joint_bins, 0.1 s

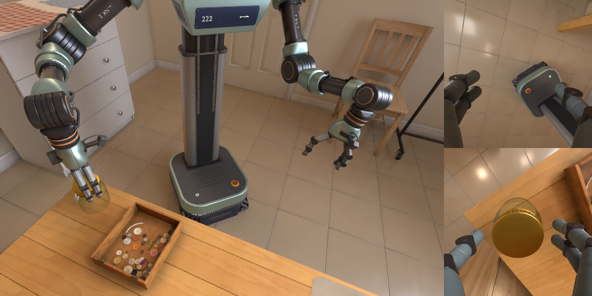R joints 0 58 92 -122 91 165, 417 -525 98, 0 1 -100, 96 29 0, 91, tips 0 -56 146, 12 53 147, -12 53 147. L joints 31 0 76 17 -109 63, 559 177 90, -6 -27 -96, -51 -82 26, 100, tips 0 59 145, 12 -58 147, -12 -58 147. Torso joints 716. Camera 937 -386 639, -66 33 -68, 39 92 6

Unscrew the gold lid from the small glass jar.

128 128 128 128 128 128 172 128 129 128 128 127 128 128 127 128 128 128 128 128 128 128 203 128 128 128 128 128 128 128 128 128 128
